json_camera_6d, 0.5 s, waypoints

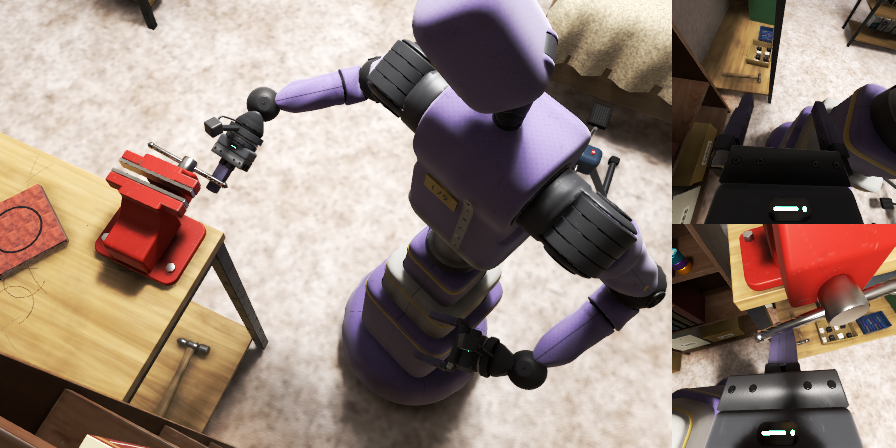R -229 -72 1076, -53 85 6, -82 -53 23, 0. L 168 203 1038, -84 -22 49, 42 -85 33, 68. Camera 1819, 0 -42 -91
{"right": {"position": [-0.229, -0.072, 1.076], "rotation": [-0.228, -0.070, -0.971, -0.817, -0.529, 0.230], "gripper": 0.000}, "left": {"position": [0.168, 0.203, 1.038], "rotation": [-0.346, -0.486, -0.803, 0.416, -0.846, 0.333], "gripper": 0.068}}

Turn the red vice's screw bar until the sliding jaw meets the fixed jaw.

{"right": {"position": [-0.233, -0.103, 1.010], "rotation": [-0.226, -0.073, -0.971, -0.818, -0.527, 0.230], "gripper": 0.000}, "left": {"position": [0.168, 0.204, 1.038], "rotation": [-0.344, -0.486, -0.803, 0.416, -0.846, 0.334], "gripper": 0.068}}
